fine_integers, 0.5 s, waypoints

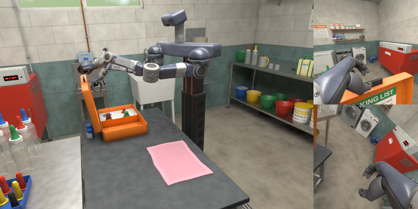R 356 -759 192, 0 0 -100, 89 -46 0, 38, tips 15 20 125, 24 73 125, 6 73 125, -10 41 66, -21 39 60. L 582 -345 461, 7 -70 -71, -88 30 -38, 27, tips 15 -26 124, 24 -68 125, 6 -68 125, -10 -40 66, -22 -39 60. Base. Camera 1047 1043 741, -57 -74 -36, -78 62 -4
35626,-75850,19218,26802,16350,-56,3777,1488,2031,12453,2391,7317,12531,633,7299,12511,-978,4069,6587,-2091,3943,5960,58207,-34494,46054,13825,-22461,9680,2678,1508,-2606,12437,2362,-6807,12523,604,-6761,12543,-971,-4047,6625,-2163,-3912,5998,0,0,0

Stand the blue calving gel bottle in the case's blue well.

35614,-75998,19143,26806,16350,-42,3762,1508,2007,12449,2387,7358,12529,630,7306,12508,-981,4074,6557,-2131,3944,5891,58143,-34702,46027,13823,-22473,9670,2636,1522,-2606,12441,2329,-6797,12534,606,-6767,12544,-973,-4060,6621,-2147,-3911,6007,0,0,0
